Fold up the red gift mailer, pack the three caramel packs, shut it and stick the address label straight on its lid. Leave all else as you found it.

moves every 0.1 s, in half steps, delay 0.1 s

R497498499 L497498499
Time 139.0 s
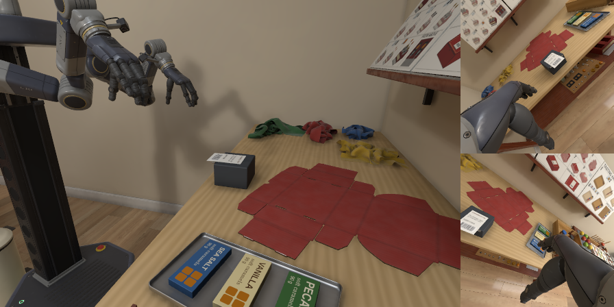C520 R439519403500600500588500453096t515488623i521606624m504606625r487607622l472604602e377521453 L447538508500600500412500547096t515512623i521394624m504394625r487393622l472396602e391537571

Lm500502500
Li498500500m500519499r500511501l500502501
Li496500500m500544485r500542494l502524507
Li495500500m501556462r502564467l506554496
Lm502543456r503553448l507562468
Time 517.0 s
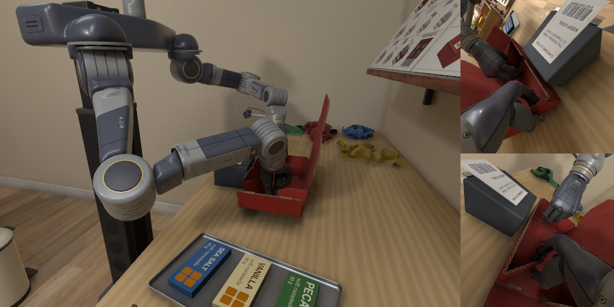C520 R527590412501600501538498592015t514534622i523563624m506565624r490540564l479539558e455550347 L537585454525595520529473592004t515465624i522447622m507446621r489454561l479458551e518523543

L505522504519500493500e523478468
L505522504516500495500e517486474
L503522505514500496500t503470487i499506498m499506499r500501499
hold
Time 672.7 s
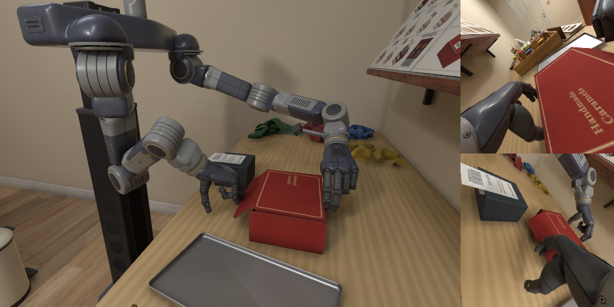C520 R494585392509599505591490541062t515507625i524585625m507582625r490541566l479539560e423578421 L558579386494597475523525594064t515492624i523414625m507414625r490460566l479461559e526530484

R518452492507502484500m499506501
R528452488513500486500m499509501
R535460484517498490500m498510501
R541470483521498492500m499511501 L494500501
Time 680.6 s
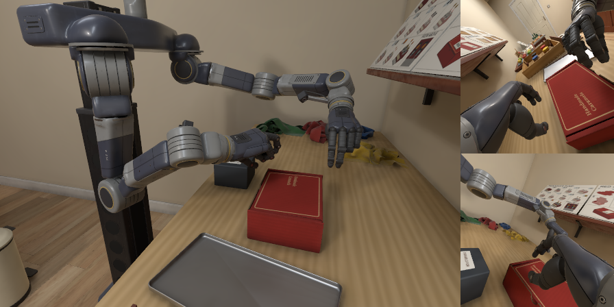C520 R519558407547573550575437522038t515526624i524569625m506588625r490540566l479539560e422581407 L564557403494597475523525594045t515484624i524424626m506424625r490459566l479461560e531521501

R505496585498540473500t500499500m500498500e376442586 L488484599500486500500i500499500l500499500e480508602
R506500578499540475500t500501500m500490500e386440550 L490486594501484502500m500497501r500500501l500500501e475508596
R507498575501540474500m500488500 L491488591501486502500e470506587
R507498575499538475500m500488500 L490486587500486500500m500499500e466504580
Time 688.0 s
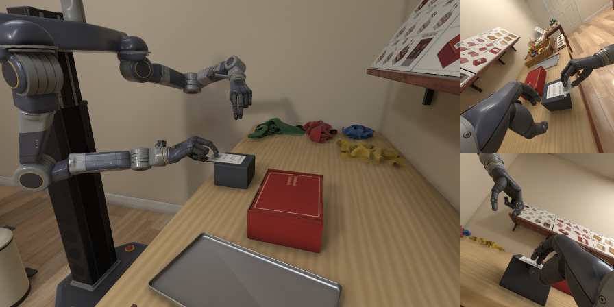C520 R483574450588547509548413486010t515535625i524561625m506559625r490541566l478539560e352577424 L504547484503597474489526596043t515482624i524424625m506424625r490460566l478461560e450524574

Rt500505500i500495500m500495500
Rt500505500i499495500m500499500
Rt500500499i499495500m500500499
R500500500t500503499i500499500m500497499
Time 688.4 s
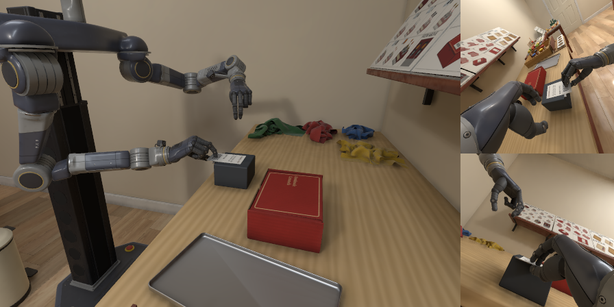C520 R483574450588547509548413486002t515539625i524555625m507556626r490541566l478539560e352577424 L504547484503597474489526596043t515482624i524424625m506424625r490460566l478461560e450524574

R502492499t500507498i500499499m499494498r500500499l501500499
R501484497t501513496i499498498m499493497r500500497l501500497
R502480496t502513496i499496498m499493497
R505474497t501511496i498495498r500500497
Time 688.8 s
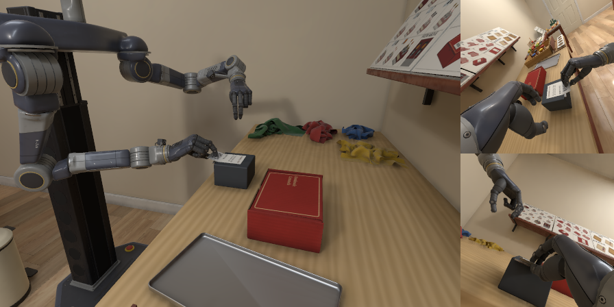C520 R484572450588547509548413486000t515541624i524554625m506555626r490541565l479539559e352577425 L504547484503597474489526596043t515482624i524424625m506424625r490460566l478461560e450524574

R509462495502502499500i499494498r500500497l500500498
R512454493t501509497l501500498e516502523
R515448494r500500497l501501498e518498536
R513446495r500500497l500501498e517492557
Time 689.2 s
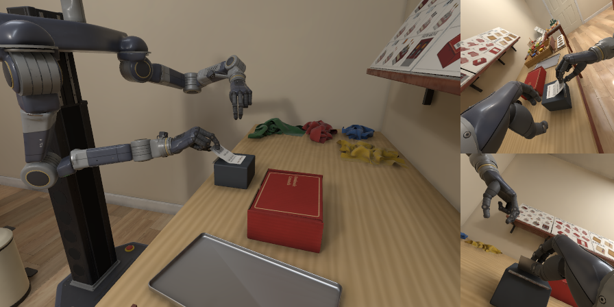C520 R486565449588547509548414485000t515543624i524554625m506554625r490540561l479539556e354577429 L504547484503597474489526596043t515482624i524424625m506424625r490460566l478461560e450525574

R509450495l500500498e514488556
R504454495499500498500r499501497l500500498e520504502
R501458495e531522442
R499462494e535522429
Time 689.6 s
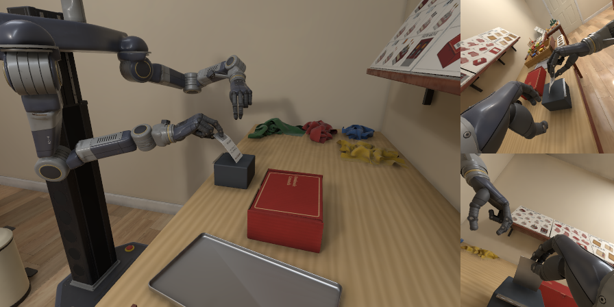C520 R489554448588547509548413485000t515542624i524554625m506554625r490540559l479540553e358576437 L504547484503597474489526596043t515482624i524424625m506424625r490460566l478461560e450524574

R477454481r500501499l500501499e511510452
R455442466e485500479
R456456449e474496492
R473482430500502500500i498494498r500501499l500501499e474494492
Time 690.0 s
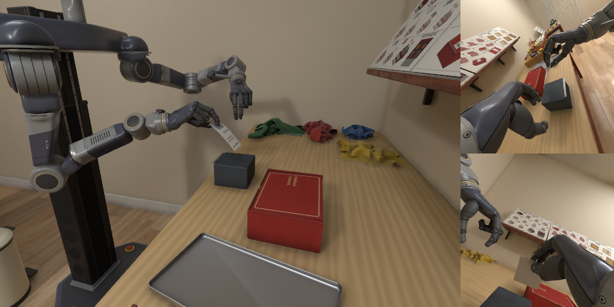C520 R485543444588547509548413485000t515542624i524554625m506554625r490542557l479541552e360579427 L505547484503597475489526596043t515482624i524424625m506424625r490460566l478461560e450525574

R482496421e479496487
R485500435e485498483
R490500455e491500477
R492500466500502500500e495500468
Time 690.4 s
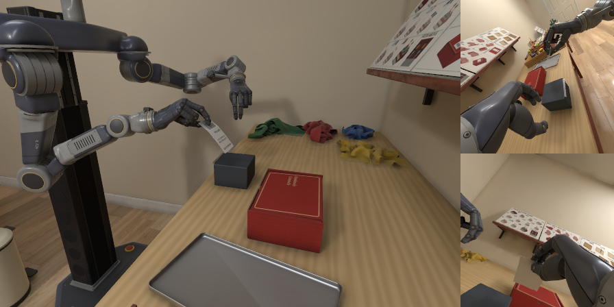C520 R480541430588547509548413485000t515542624i523554625m506553625r490542556l478542551e355578424 L504547484503597474489526596043t515482624i524424625m506424625r490460566l478461560e450525574

R492500470e496502461
R492498470e496500458
R493498467e496498458
R494500469500502500500e495496456
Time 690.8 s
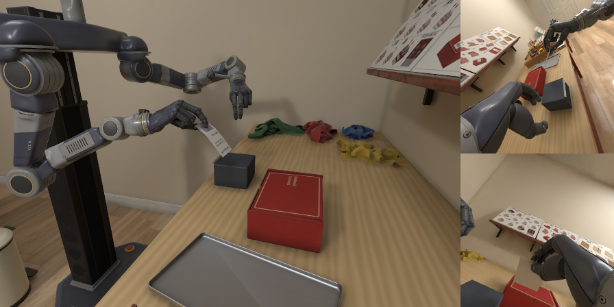C520 R479541423588547508548413485000t515542624i523554625m506553625r490542556l478542551e353578416 L504547484503597474489526596043t515482624i524424625m506424625r490460566l478461560e450525574

R492500470e494494457
R491498464e492492451
R487498450e486484436
R486498441500502500500e481476428
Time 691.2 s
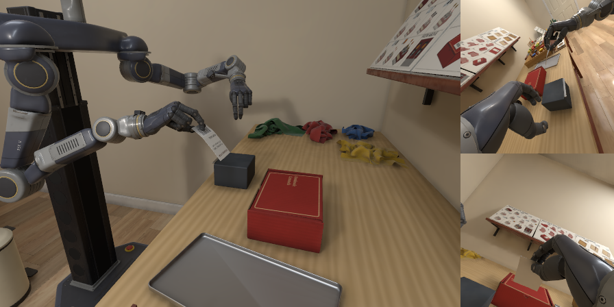C520 R477541416588547508548413484000t515542624i523554625m506553625r490542556l478542551e352577405 L504547484503597474489526596043t515482624i524424625m506424625r490460566l478461560e450525574

R486496436e479470429
R490496450499502498500e482476450
R494498478e493490481
hold
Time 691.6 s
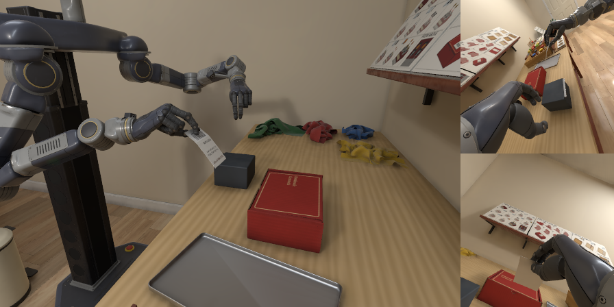C520 R475541404588547507547413484000t515542624i523554625m506553625r490542556l478542551e347571391 L504547484503597475489526596043t515482624i524424625m506424625r490460566l478461560e450524574

Rt500509497i499494497m500496498
hold
B503500500
B511500500
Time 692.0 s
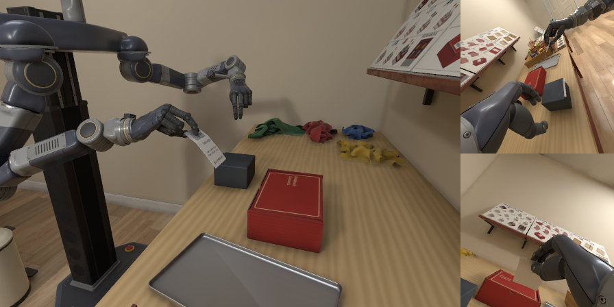C520 R475541403588547507547413484000t515542624i523553625m506554625r490542556l478542551e347571390 L504547484503597474489526596043t515482624i524424625m506424625r490460566l478461560e450525574

R501500497 B522500500
B533499500
B541499500
B548499501
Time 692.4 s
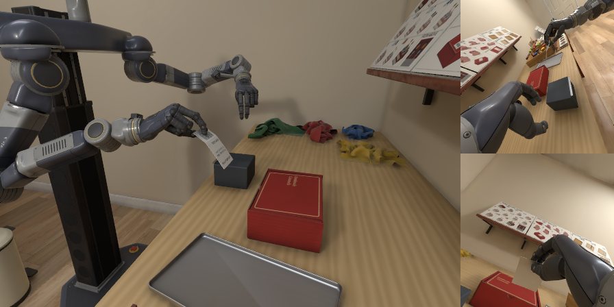C520 R483540401588546506547413484000t515542624i523553625m506554625r490542556l478542551e356571388 L512546482503597474489526596043t515482624i524424625m506424625r490460566l478461560e459525571

B552499501
B554499500
B553500500
B550500500
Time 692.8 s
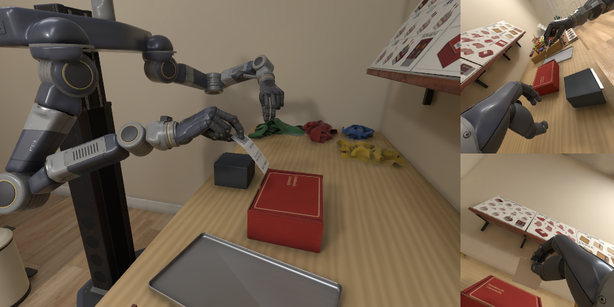C520 R506541394588547507547413484000t515542624i523553625m506554625r490542556l478542551e378571381 L535547475503597475488526596043t515482624i524424625m506424625r490460566l478461560e480525565

B544499500
B536499501
B527500501
B516500500
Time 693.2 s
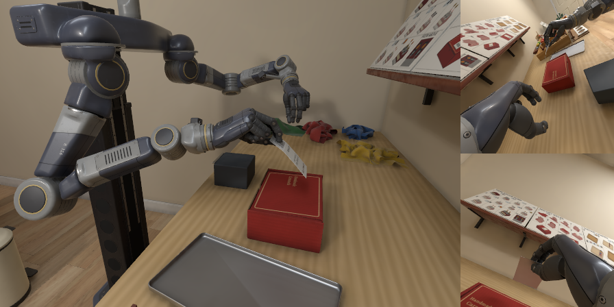C520 R525541388588547507547413484000t515542624i523553625m506554625r490542556l478542551e396570375 L554547469503597475488526596043t515482624i524424625m506424625r490460566l478461560e499525559

hold
hold
hold
hold
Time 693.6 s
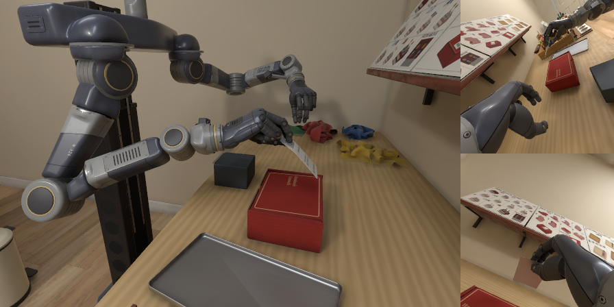C520 R528541387588547507547413484000t515542624i523553625m506554625r490542556l478542551e400570374 L557546468503597474488526596043t515482624i524424625m506424625r490460566l478461560e503524558

hold
R502502499
hold
hold
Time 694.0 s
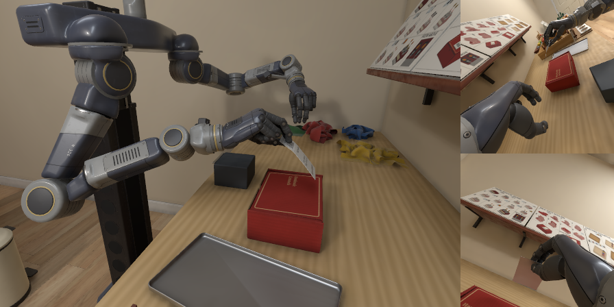C520 R529541387588547507547413484000t515542624i523553625m506554625r490542556l478542551e401571374 L558547468503597475488526596043t515482624i524424625m506424625r490460566l478461560e503525558

hold
hold
R499510498 L496506445506512499500
R501520497 L491512389515524498500e582470427
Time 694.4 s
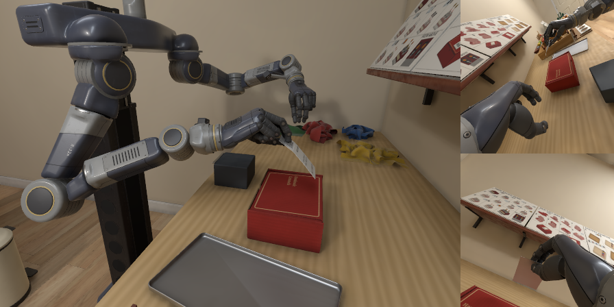C520 R528541387588547507547413484000t515542624i523553625m506554625r490542556l478542551e400571374 L557547468503597475488526596043t515482624i524424625m506424625r490460566l478461560e503525558

R502526496 L490512367518528499500e591460406
R501524497 L490512367517528497500e581466393
R499524498e494502506 L487512371517528497500e571470380
R498522501e496500505 L487512374517528497500e559470366
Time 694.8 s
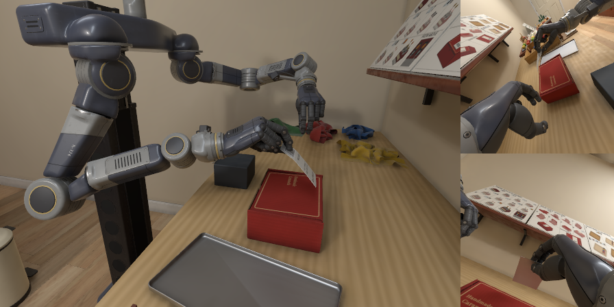C520 R529546387588547507547413484000t515542624i523553625m506554625r490542556l478542551e399571378 L556550442500599486508514599043t515482624i524424625m506424625r490460566l478461560e521517538

R498524501e496502514 L488512373516528495500e544474357
R500522500e497504515 L489512382514526496500e526478358
R500514500e500502507 L491506429508516498500
L494500478
